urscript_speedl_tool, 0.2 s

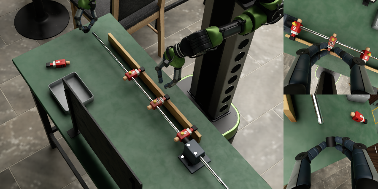R -261 1472 1422, -10 76 -64, -83 -42 -37, 20, tips 0 -18 145, 12 18 147, -12 19 147. L 102 1351 1003, -29 88 -37, -79 0 61, 16, tips 0 17 145, 12 -16 146, -12 -16 146. Base. Camera 1530, 1 82 57, 100 -1 0

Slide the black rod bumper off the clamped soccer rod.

speedl(in_tool([-0.021, 0.046, 0.043, 0.01, -0.20, 0.67]), a=5) # right
rq_move(244) # right
set_thumb([0.000, 0.000, 0.000]) # right
set_index([0.000, 0.000, 0.000]) # right
set_middle([0.000, 0.000, 0.000]) # right
speedl(in_tool([0.000, 0.000, 0.000, 0.00, 0.00, 0.00]), a=5) # left
rq_move(222) # left
set_thumb([0.000, 0.000, 0.000]) # left
set_index([0.000, 0.000, 0.000]) # left
set_middle([0.000, 0.000, 0.000]) # left
set_base([0.000, 0.000, 0.00])
